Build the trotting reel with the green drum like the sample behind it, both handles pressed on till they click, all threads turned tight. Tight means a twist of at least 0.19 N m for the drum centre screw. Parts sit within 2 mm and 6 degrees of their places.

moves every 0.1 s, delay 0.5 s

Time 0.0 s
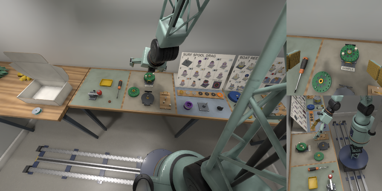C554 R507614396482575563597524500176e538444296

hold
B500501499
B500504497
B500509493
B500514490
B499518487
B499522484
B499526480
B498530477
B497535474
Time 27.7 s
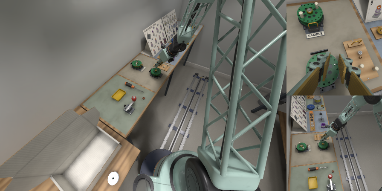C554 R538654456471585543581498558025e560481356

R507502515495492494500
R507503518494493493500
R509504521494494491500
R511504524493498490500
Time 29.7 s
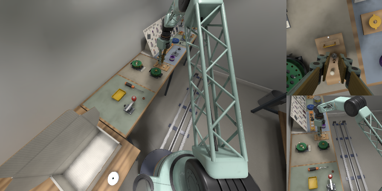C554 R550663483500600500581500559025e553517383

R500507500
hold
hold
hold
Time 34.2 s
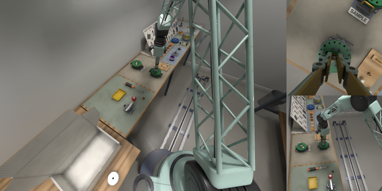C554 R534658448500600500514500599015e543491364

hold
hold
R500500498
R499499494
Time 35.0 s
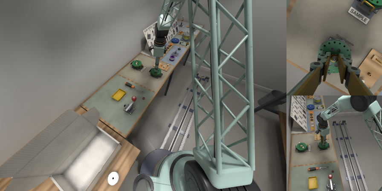C554 R534658448500600500514500599022e543491364

R499500513
R491500510
R485500508501500500500
R482500508
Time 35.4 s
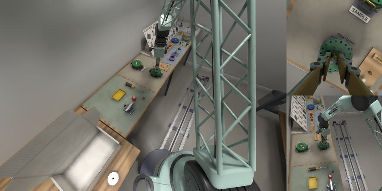C554 R536658446501600501514498599023e544489362

R485500503
R491500493
R500500488
R509500490
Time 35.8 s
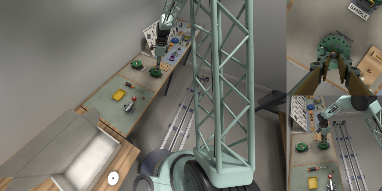C554 R537658449500600498513501599023e544492365

R516500493
R518500492
R515500498
R509500507
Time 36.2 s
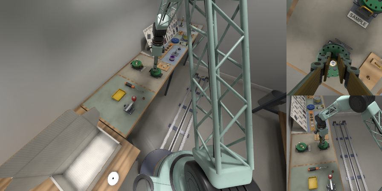C554 R531658448501600499514501599021e541491364

R501500512
R492500509
R485500508
R482500508
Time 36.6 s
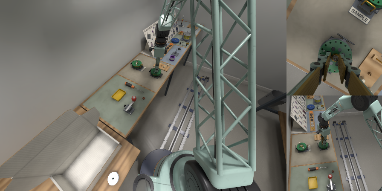C554 R536658446500600502513498599023e544489362

R485500503
R491500493
R500500488
R509500490
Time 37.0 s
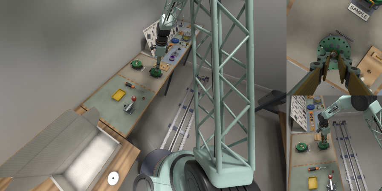C554 R537658448500600499513501599023e545492365

R515500492
R517500492
R515500498
R509500507
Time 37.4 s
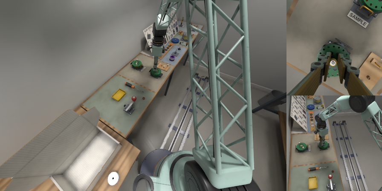C554 R531658448501600499514501599021e541491364

R500500512
R491501509
R485501508
R483500508
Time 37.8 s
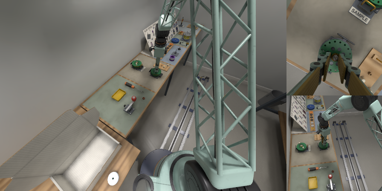C554 R536658446500600502513498599023e544489362

R485500503
R491500493
R500500488
R509500490
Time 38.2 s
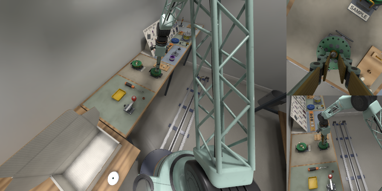C554 R536658448500600499513501599023e545492365

R515500493
R517500493
R515500498
R509500507
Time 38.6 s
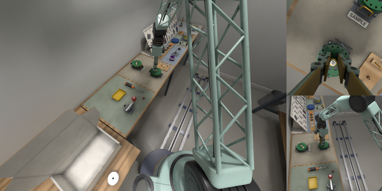C554 R531658448501600499514500599021e541491364

R500500512
R491501509
R485501508
R482502508
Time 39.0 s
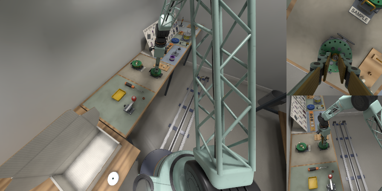C554 R536658446500600502513498599023e544489363

R485503500
R490503491
R499502487
R508501491
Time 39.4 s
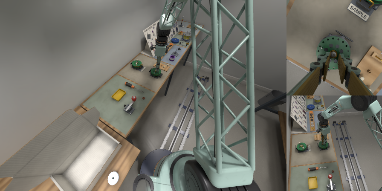C554 R537658449500600499513501599023e545492365

R515501494
R518502495
R516502501
R510502509
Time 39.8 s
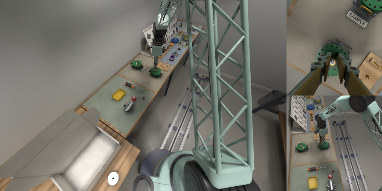C554 R531658448500600499514501599020e541491364

R500502512
R491501508
R485501507
R482502506
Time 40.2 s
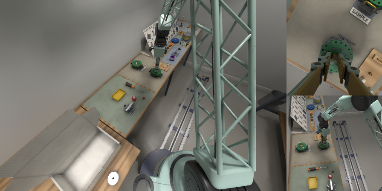C554 R536658446500600501513499599021e544489363

R484502500
R490502492
R500502487
R509501491
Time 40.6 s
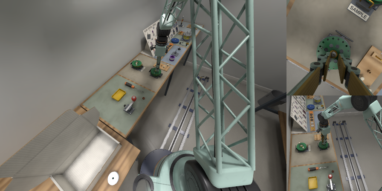C554 R537658449500600499513501599022e545492365

R515501494
R517502496
R516502501
R512502509
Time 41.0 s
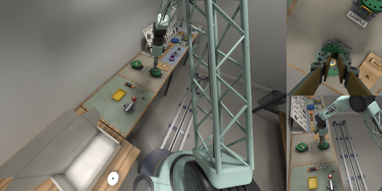C554 R531658448501600499514500599020e541491364

R501502512
R487501508
R484501507
hold
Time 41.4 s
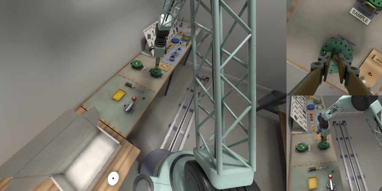C554 R535658446499600501513499599021e544489363

hold
R498502502
hold
R496502502
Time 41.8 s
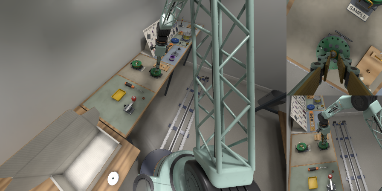C554 R536658449500600499513501599021e544492365

R491502503
R490502503
R494502503
hold
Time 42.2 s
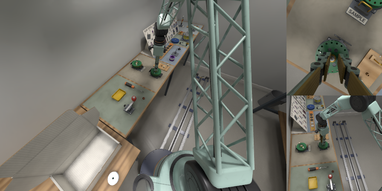C554 R534658449501600499514501599021e543492365

hold
R499501500
R500500498
R503498496
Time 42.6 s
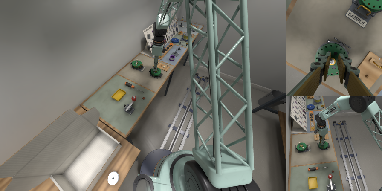C554 R532658450501600499514501599021e542492365

R506497495
R507496496
R506498498500500500540
R504499499500500500540
R501500500500500500540
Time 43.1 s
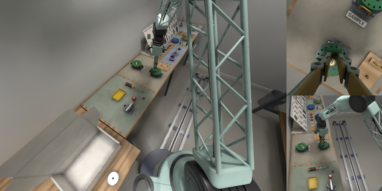C554 R532658449500600500514500599020e541492365

R500500500500500500540
R500500500500500500540
R500500500500500500540
R500499500500500500538
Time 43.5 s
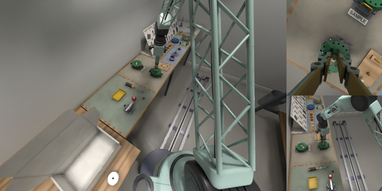C554 R534657448500600500514500599023e543490363

hold
R500500500
hold
hold
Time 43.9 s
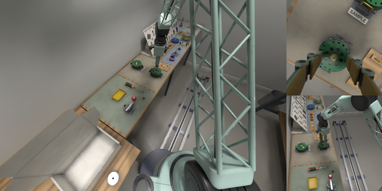C554 R535657448500600500514500599078e543490363

R500503500
R500507500
R500512500
R500514500
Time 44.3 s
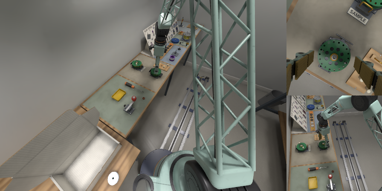C554 R535656448500600500514500599116e543490363

R500512500
R500508500
R500503500
hold
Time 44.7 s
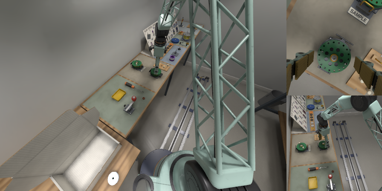C554 R535659448500600500514500599116e543490364

hold
R500500500500500500474
hold
hold
